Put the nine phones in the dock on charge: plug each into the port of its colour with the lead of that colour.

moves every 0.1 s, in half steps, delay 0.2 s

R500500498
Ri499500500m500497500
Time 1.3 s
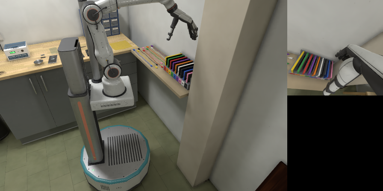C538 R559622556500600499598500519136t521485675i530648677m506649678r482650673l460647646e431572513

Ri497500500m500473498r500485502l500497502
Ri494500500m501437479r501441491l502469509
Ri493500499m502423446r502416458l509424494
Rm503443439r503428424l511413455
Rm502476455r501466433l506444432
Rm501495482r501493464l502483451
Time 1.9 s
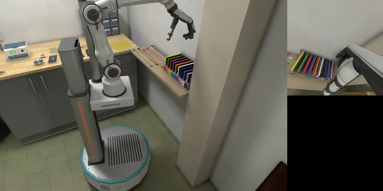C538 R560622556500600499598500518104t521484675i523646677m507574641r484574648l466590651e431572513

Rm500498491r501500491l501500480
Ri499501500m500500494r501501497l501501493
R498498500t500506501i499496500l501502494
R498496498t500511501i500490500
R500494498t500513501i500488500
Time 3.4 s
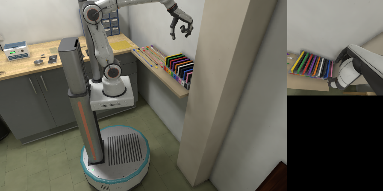C538 R559622556500600499598500519039t522523673i522604663m509562606r486557594l470556584e431572513

Rt501505490i501494499
Rt502510494i500495500
Rt502511495i500498500
Rt501505500i500499500
Rt500502499i502492496m500500498r500500498l500500498 B499501500
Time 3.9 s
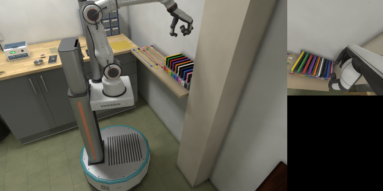C538 R559622555500600499598500519021t523535655i524593657m509562606r486557594l470556584e431572513

Rt500501500i500499500m501500500r500499500l500499500 B493507500
Rt500502498i500497499m501500500 B485517500
Rt501511496i501492497m500500497r500500498l501500498 B475528500
Rt501500500i500501501m499500500r500500501l501500500 B468536500
Rt500499501i499504502m499500501 B463541500
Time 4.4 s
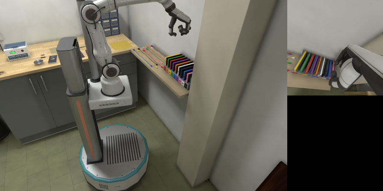C538 R555622559500600500598500519014t524541654i525589656m510562605r486557593l469555584e427572516

Rt500496502r500500502l500500502 B460545501
B459546501
B460545500
B463541500
B467536500
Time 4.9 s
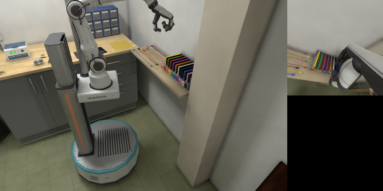C538 R529622579500600499598500519013t524542654i524591657m509562605r486557594l470555585e404572535

B474529500
B482520500
B492509500
hold
hold
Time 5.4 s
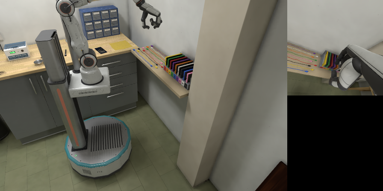C538 R512621592501600499598499519013t524542654i524591657m509562605r486557594l470555585e384572549

hold
hold
hold
hold
hold
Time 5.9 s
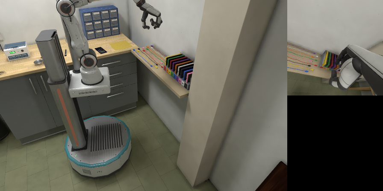C538 R513622592500600499598500519013t524542654i524591657m509562605r486557594l470555585e384572549

R500504498
R500516498e500516500
R500530498e500534500
R498542498e500544500
R500550500e498544500
R500554500e498542500
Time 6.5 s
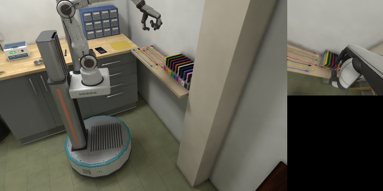C538 R513625592500600499598500519013t524542654i524591657m509562605r486557594l470555585e384576549

R500544498e500540500
R498536498e500540500
R498538498e500542500
R500540498e500542500
R500542498e500542500
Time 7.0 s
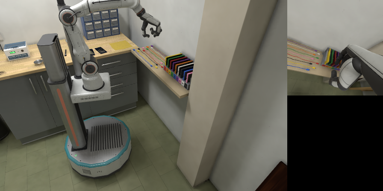C538 R513638592500600499598500519013t524542654i524591657m509562605r486557594l470555585e384587549

R500540500e500542500
R498540500e500542500
R498538498e500542500
R500530498e502542500
R500514498e502528500
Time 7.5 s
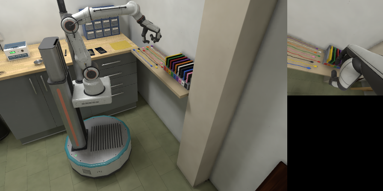C538 R513650592500600499598500519013t524542654i524591657m509562605r486557594l470555585e384598549

hold
hold
hold
hold
hold
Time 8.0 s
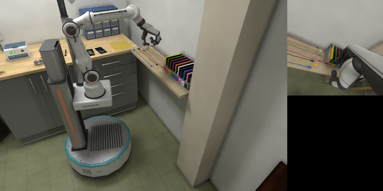C538 R513653592500600499598500519013t524542654i524591657m509562605r486557594l470555585e384604549

R497504506
R491508517500498500500
R485516533502496500500
R480524550
R471534569504496500500
R466538581504494500500
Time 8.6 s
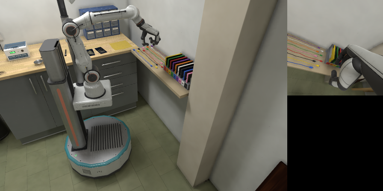C538 R511655596500600500598500520013t524542654i524591657m509562605r486557594l470555585e384604549

R463540587504492500500
R461542591506492502500
R459546592506492502500
R461544591506492500500
R461544591506492500500
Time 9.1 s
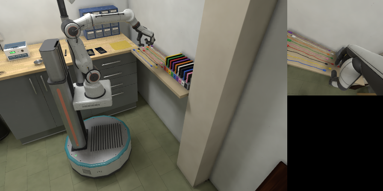C538 R502666618500600502597499525013t524542654i524591657m509562605r486557594l470555585e386604545

R465540585506494502500
R466542579506494502500
R468540577508492501500
R470536573
R472536571506494500500
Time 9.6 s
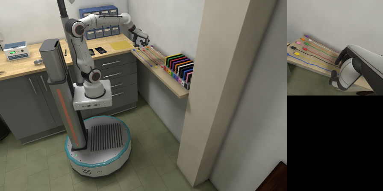C538 R491678642500600506595498531013t524542654i524591657m509562605r486557594l470555585e393603547

R472536571506492500500
R472536571506494502500
R474534570506494502500
R473534568506494500500
R471536569506494500500
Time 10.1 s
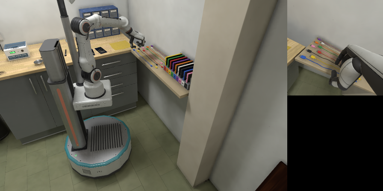C538 R483688662499600509593497537013t524542654i524591657m509562605r486557594l470555585e400603555

R471536569506494500500
R473534568506494500500
R475532564506494502500
R478528554
R483520541504496500500
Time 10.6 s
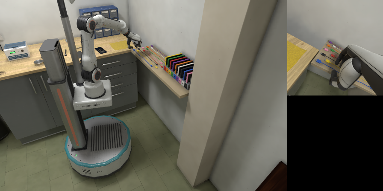C538 R475698682499599513591496542013t524542654i524591657m509562605r486557594l470555585e406604566

R490512527
R495508516
hold
hold
R500498496502500500500
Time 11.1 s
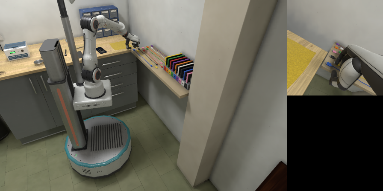C538 R470703692498599515589495545013t524542654i524591657m509562605r486557594l470555585e408605574

hold
hold
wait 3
R500496498
hold
hold
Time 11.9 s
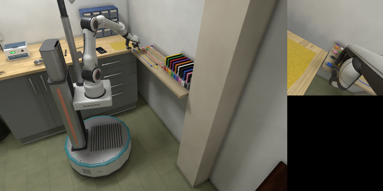C538 R470703692498599515589495545013t524542654i524591657m509562605r486557594l470555585e408605574

hold
R502502502
R504506506
R505512512500498500500
R507518515
R510518519
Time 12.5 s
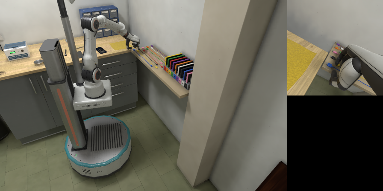C538 R471704694498599515589495545013t524542654i524591657m509562605r486557594l470555585e408606575

R510516519
R505512514
R503508508
R502502504502498500500
hold
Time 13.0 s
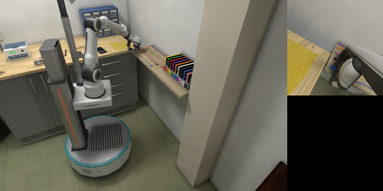C538 R473709699498599515589495546013t524542654i524591657m509562605r486557594l470555585e411608581

hold
hold
hold
R502502498
R504506498
R506508500
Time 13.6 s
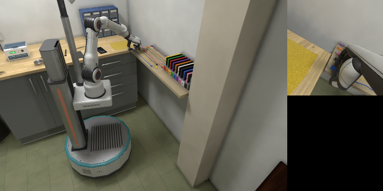C538 R473709699498599516588495546013t524542654i524591657m509562605r486557594l470555585e411608582

R506508500
R506506500
R506506498
R498498498
hold
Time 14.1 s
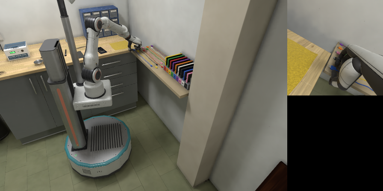C538 R475712699498599516588495546013t524542654i525591657m509562605r486557594l470555585e412608583

R498498498
hold
hold
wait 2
R502502498500502500500
R504506498
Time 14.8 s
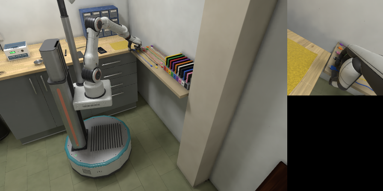C538 R474712699498599516588495546013t524542654i524591657m509562605r486557594l470555585e412608583

R504508498
R498498496
hold
Ri500501500
hold
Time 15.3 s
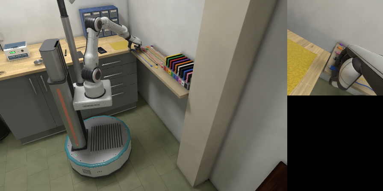C538 R475712699498599516589495546013t524542654i524591657m509562605r486557594l470555585e412608583

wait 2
R498498498
R498496498t500503499i500497499m500500499r500500499l501500499
R498494498t501506498i501494498m500500496r500500496l501501496
R498492498t501509497i501491497m500500495
Rt501508497m500500495r500500496l501501496
Rt499496502i499502502m500500504r500500503l500499503
Rt499498502i500500501m500500503r500501501l500500502
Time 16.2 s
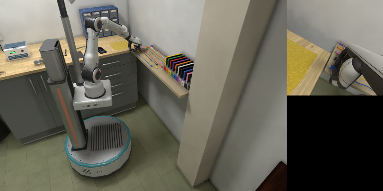C538 R474711699498599516589495546006t525547653i525586655m509562601r486557591l470556582e412608583

Rt500502500i501496499m500501499r500501498l500500499
Rt501508497i502491496m500500495r500500496l501501496
Rt500503501i500498501m500500503r500500503l500499502
Rt499499502i499502502
Rt500502500i500499500m500501503r500500502l500500502
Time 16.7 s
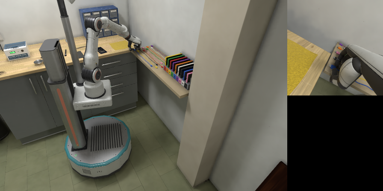C538 R474711699498599516589495546001t525550653i526582654m509562600r486557589l470556580e412608583

Rt501507497i501494497m500500496r500500496l501501497
Rt501509496i501492496
Rt500500501i500501501m500500503r500500502l500500502
Rt500504499i500497499m500500502r500500502l500500502
Rt500507497i501494497m500501498r499501498l500501498
